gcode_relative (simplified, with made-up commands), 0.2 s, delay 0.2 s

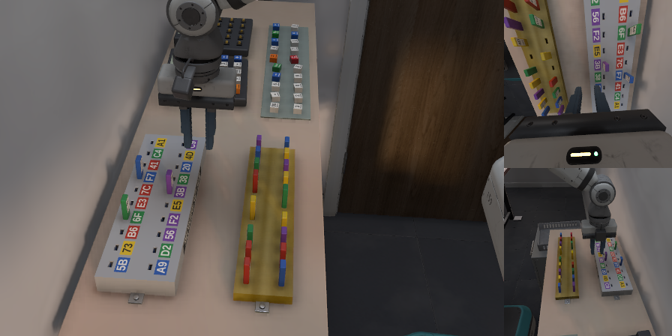R 657 9 83, 1 0 -100, 100 6 1, 23. Camera 498 773 636, 8 -78 -62, -99 -12 3

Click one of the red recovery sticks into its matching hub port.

G91 G1 X-29.3 Y-2.4 Z-10.4
